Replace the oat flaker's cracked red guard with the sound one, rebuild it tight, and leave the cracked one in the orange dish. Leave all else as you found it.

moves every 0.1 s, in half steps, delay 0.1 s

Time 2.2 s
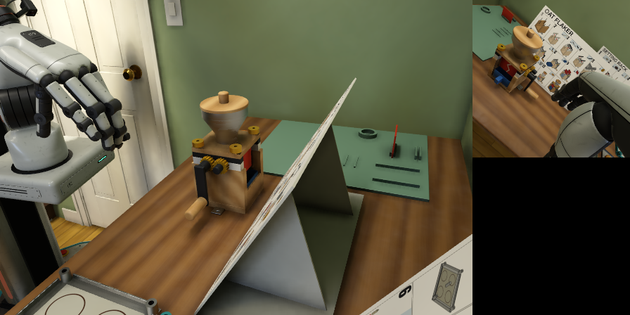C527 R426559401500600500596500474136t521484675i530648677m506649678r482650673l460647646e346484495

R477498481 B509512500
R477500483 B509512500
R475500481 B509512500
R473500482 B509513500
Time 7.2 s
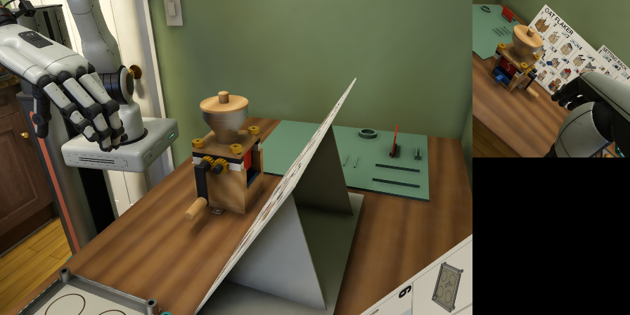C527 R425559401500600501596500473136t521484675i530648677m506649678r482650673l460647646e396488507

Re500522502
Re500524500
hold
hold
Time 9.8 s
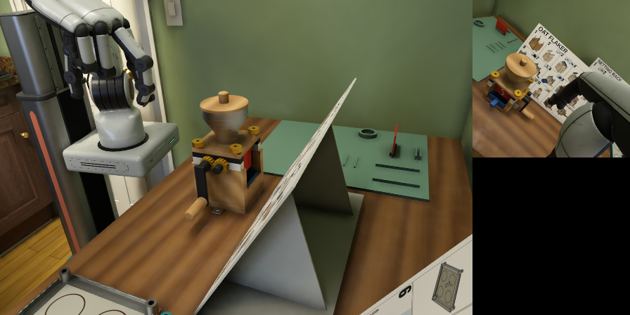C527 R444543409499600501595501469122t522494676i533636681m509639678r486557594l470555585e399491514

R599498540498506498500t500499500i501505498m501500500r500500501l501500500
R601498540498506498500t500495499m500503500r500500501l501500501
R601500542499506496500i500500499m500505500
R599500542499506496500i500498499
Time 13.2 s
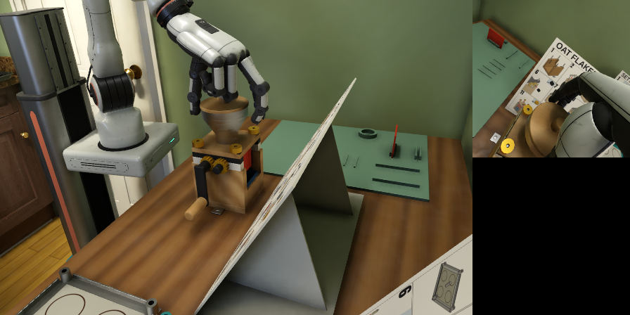C527 R491561427500600500591500459122t521495677i533639679m509639678r486557594l470556585e403490522

Rt500503500i500497500m500495500
hold
Rm500495500
Rt500503500i500497500m500495500
Rt500503500m500495500
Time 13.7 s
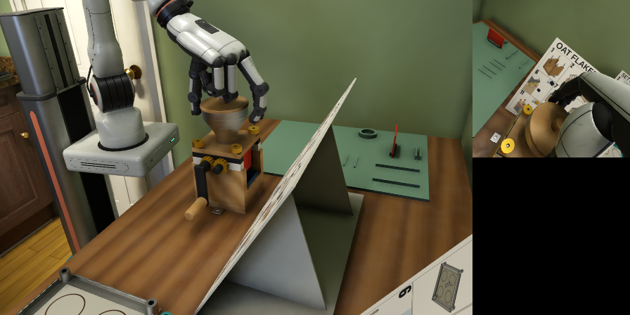C527 R491561427500600500591500459115t522498677i533635679m509634678r486557594l470556585e403490522

Ri500497500m500495500
Rt500503500i500497500m500495500
Rm500495500
Rt500503500i500497500m500495500
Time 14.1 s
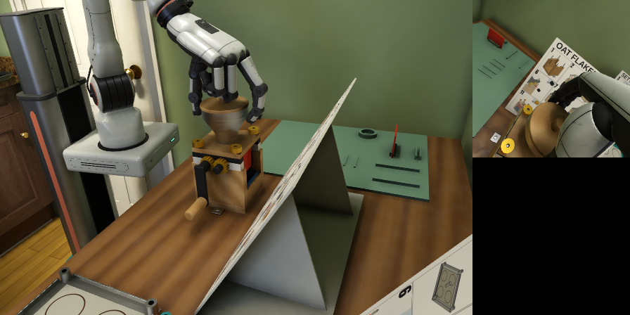C527 R491562427500600500591500459106t522502677i533631679m509627678r486557594l470556585e403490522

Ri500497500m500495500
Rt500502500m500495500
Rt500502500i500497500m500495500
Ri500497500m501500500
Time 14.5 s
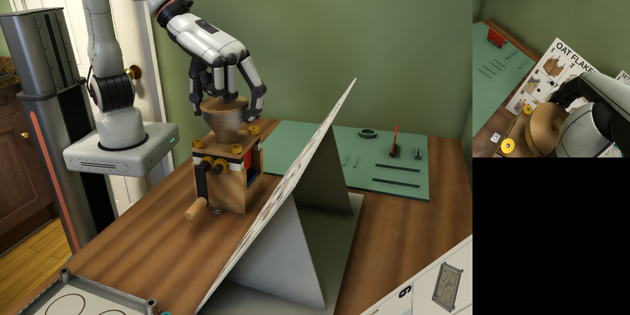C527 R491561427500600500591500459099t522505677i533628679m509622678r486557594l470556585e403490522

Rt500502500m500501500
Rt500502500i500497500
Rt500502500i500497500
Rt500503500
Ri500497500
Rt500498500i501497500
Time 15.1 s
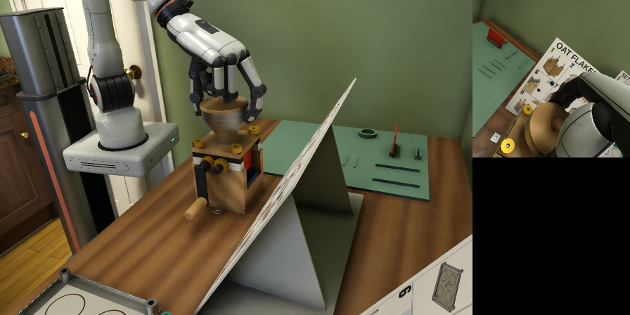C527 R491562427500600500591500459094t522507677i533623678m509622678r486557594l470556585e403490522

Ri501497500
Ri500497500
Rt500498500i500496500
Ri500501500
Rt500504500i500499500m500497500r500500498l500500499
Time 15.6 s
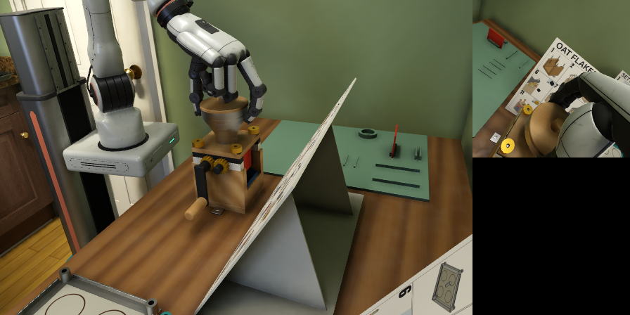C527 R491561427500600500591500459094t522505677i534620678m509622678r486557594l470556585e403490522

Rt500511500i499496499m500494499r500500496l500500496
Rt500515500i499493500m500492499r500500496l501500496
Rr500500496l501501496
Rt500514500i500492500m500491499r500500496l501501496
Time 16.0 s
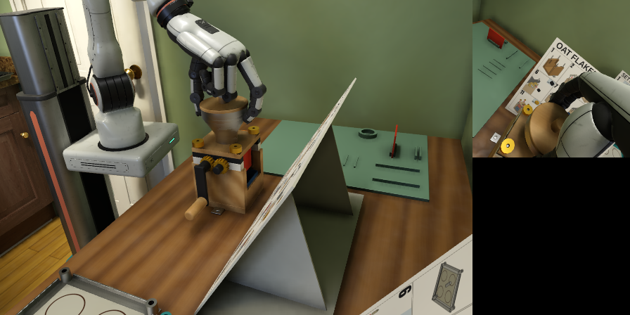C527 R491562427500600500591500459090t522508677i534619678m509620678r486557591l470556582e403490522

R498492500r500500496
R498484500r500501496l501501497
R500468502r500501496l500501497
R503456506
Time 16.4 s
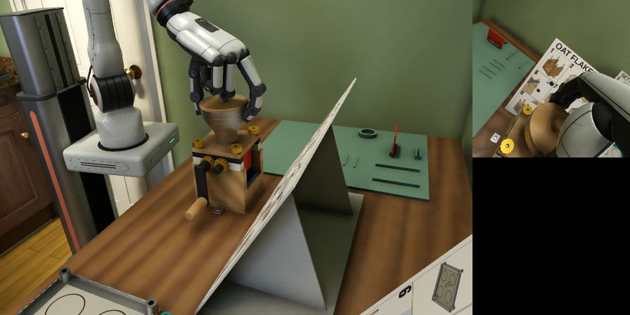C527 R491561427500600500591500459089t521508677i534618678m509620678r486557586l470557578e403490522

R516458526t501515500r500501496l500501497
R532472552
R547486576
R557494589r499502498l500501498
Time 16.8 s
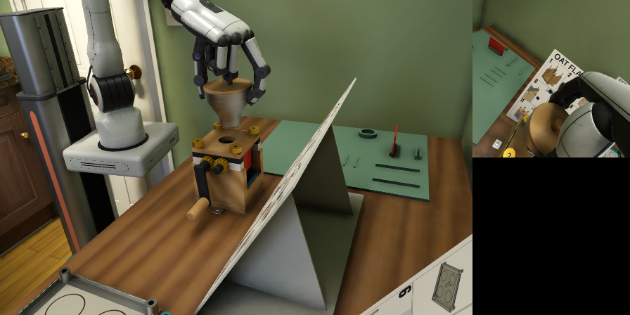C527 R494553432500600500591500459089t521508677i534618678m509619678r486558582l470558574e402489524

R560500592502500500500
R560506592502500500500
R557514591
R555524589
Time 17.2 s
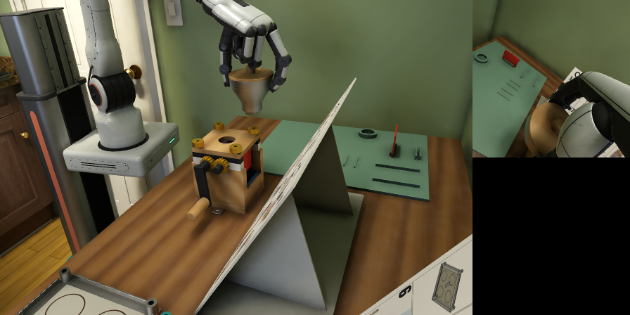C527 R506553449499600500591501459089t521508677i534618678m509619678r486560580l469559572e399489529

R555534587
R555538585
R555542585
R555544585
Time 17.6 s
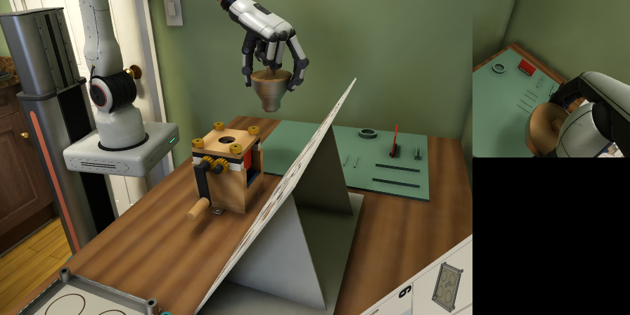C527 R520561470499600500591501458089t521508677i534618678m509619678r486560580l469559572e399489530

R553546585
R553544585
R552544583
R552544581
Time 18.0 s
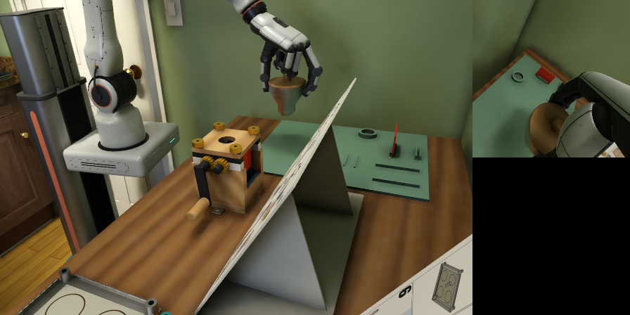C527 R532571489499600500591501458089t521508677i534618678m509619678r486560580l469559572e404489529

R545548572
R532556554
R519556532
R508552515
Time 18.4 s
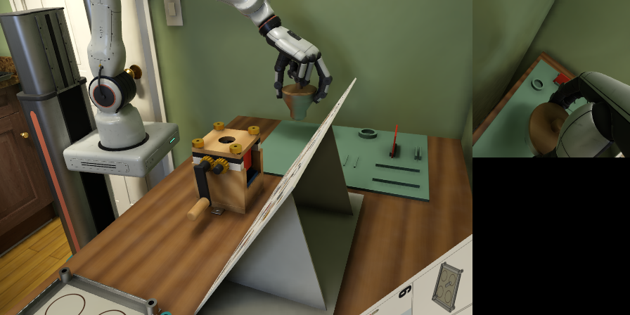C527 R542582504499600499591501458089t522508677i534618678m509619678r486560580l469559572e412490529

R503540506
R498526500
R498514498
R497508496
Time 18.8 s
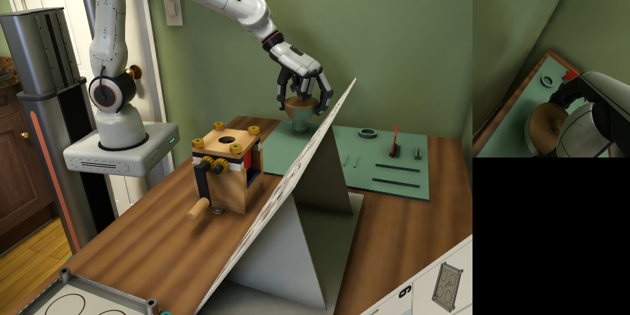C527 R544591507499600500591501459089t522508677i534618678m509619678r486560580l469559572e416491529

R497504496
hold
hold
hold
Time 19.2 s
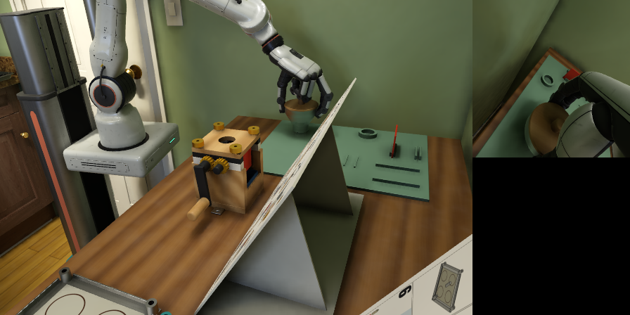C527 R544593506500600500591500459089t522508677i534618678m509619678r486560580l469559572e417491529

hold
R496498499
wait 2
R498498498t501514499m500493499r500501499
R498500498t501507500i499497500m500497500r500501500
Rt500499500i500501500m500500501r500499500
Rm500501500r500499500
